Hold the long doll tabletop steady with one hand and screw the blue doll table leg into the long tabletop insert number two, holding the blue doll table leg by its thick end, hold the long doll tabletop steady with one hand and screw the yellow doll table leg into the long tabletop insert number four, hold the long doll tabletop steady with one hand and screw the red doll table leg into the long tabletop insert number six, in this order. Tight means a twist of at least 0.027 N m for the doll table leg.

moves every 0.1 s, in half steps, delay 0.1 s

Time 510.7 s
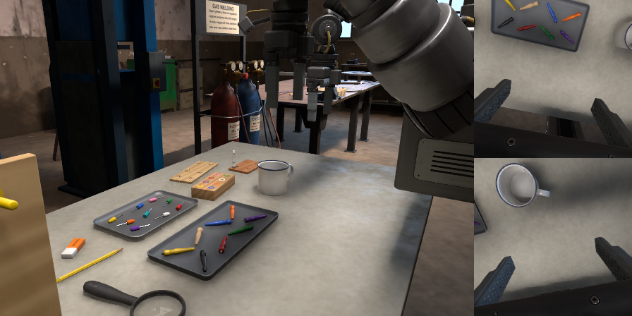C518 R557550489500600500553500585110e600441519 L525531426500600500552500585110e504453366

hold
B505500504
B518500513
B534501524
L491504503 B546501532
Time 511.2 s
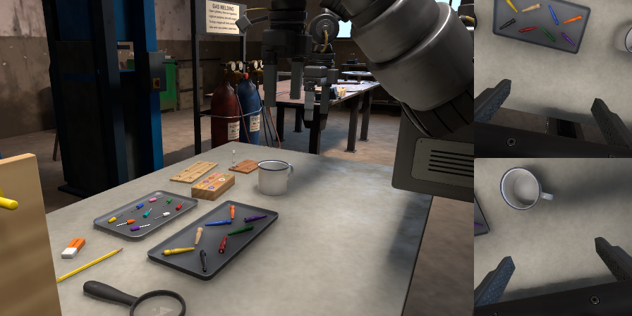C518 R552549490499600500551500586110e596441520 L522530425499600500551500586110e502453366

B549501534
R494502500 B544501530
B530501522
B513500510
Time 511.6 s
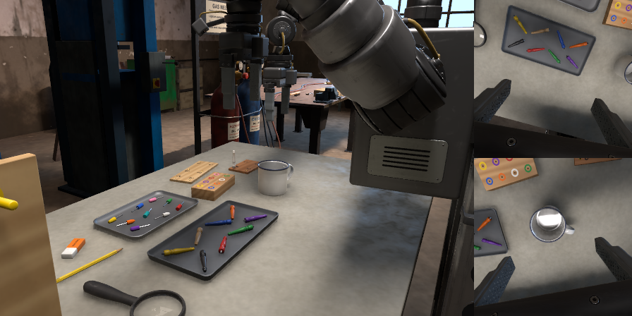C518 R527550493501600500543500590110e570441527 L502531427500600500542500591110e491453364

R513496498
R511496499
hold
hold
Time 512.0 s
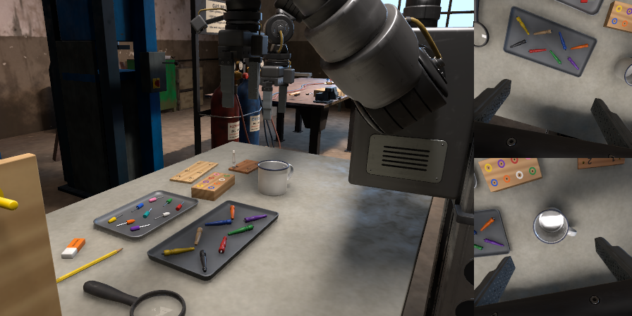C518 R527549493500600500542500591110e566441528 L503531426499600500542500591110e489453364

hold
hold
hold
hold
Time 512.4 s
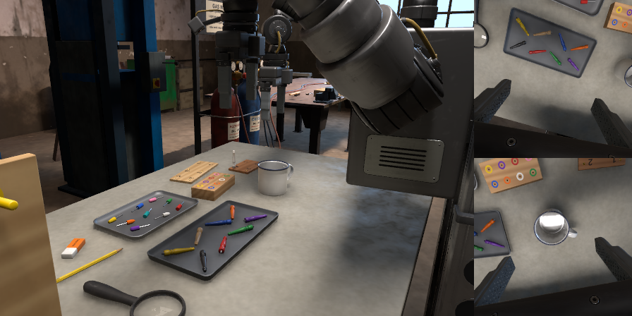C518 R526550493500600500542500591110e566441528 L502531426500600500542500591110e489453364

hold
R497500501498500499460 L497502501500498500460
R495496503492504504460e504512533 L497504501500490500460
R490492505485510508460e511526566 L499508502500478500460
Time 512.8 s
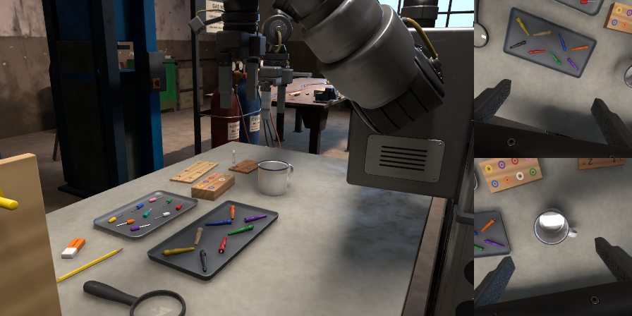C518 R526549493500600499542501591110e566441528 L502531426500600500541500591107e489453364

R479488512471518512500 L498516506500458500460
R469482520455526515460 L495524509500440500460
R461474525442532518460 L493530510500424500460
R456466526433536519460 L493534510500412500462e486514519
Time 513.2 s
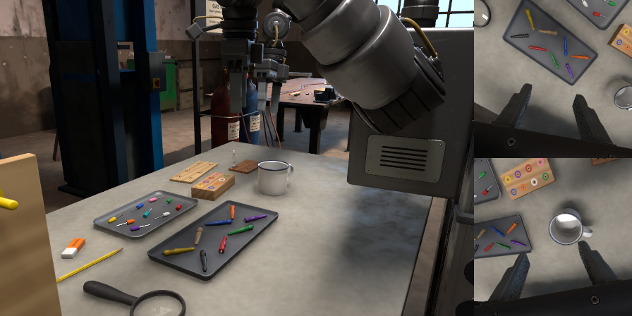C518 R521546495490597476554526580060e571448546 L501535427500600500509500600050e487454365

R459466525435532515473e571616635 L495536511500406500500e486514519
R464470522442526511500 L493536510500404500500e485516521
R474478517458518506500 L491536510500406500500e483518520
R482484509472512504500 L489538507500406500500e483518520
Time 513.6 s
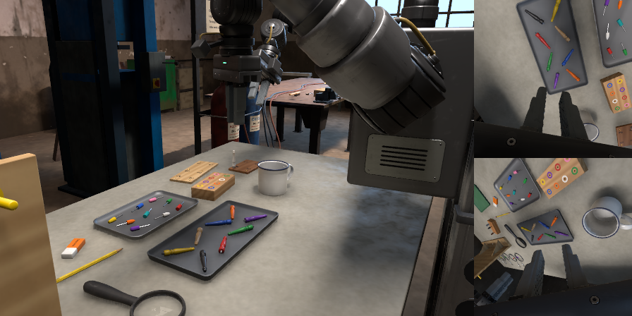C518 R513540500473577442564560549026e584470573 L500542429500600500445500584019e484458369

R491492501485506502500 L492536506500408500500e483518520
L493536508500406500500e483520520
L493536510500404500500e483520520
L493538510502404501500e484522518
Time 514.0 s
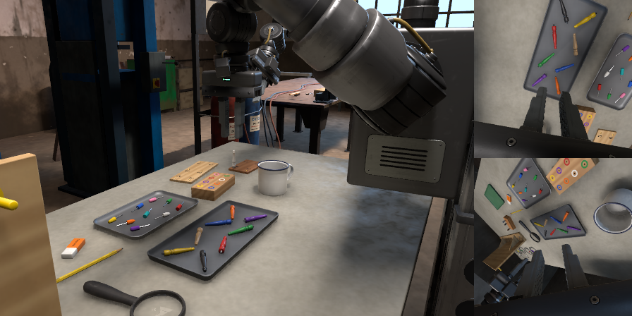C518 R511538501470571436565564540026e588476577 L498550431500600499405500532019e480462374

L491536510502406501500e485522516
L493536510500406500500e485524521
L493536510500406500500e487524523
L493536510500406500500e487522521
